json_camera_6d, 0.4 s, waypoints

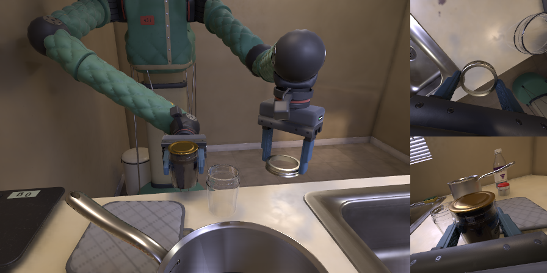R -47 70 562, 6 45 -89, -100 3 -5, 65. L 164 50 525, 1 92 39, -74 -26 62, 70. Camera 360, -1 -92 -39
{"right": {"position": [-0.047, 0.070, 0.562], "rotation": [-0.002, -0.892, -0.452, -0.998, 0.027, -0.049], "gripper": 0.065}, "left": {"position": [0.164, 0.050, 0.525], "rotation": [-0.669, 0.295, -0.682, -0.743, -0.258, 0.618], "gripper": 0.070}}

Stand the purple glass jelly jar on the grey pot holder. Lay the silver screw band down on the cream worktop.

{"right": {"position": [-0.111, 0.098, 0.496], "rotation": [-0.007, -0.891, -0.454, -0.998, -0.019, 0.054], "gripper": 0.055}, "left": {"position": [0.157, 0.095, 0.542], "rotation": [-0.669, 0.294, -0.683, -0.743, -0.256, 0.618], "gripper": 0.060}}
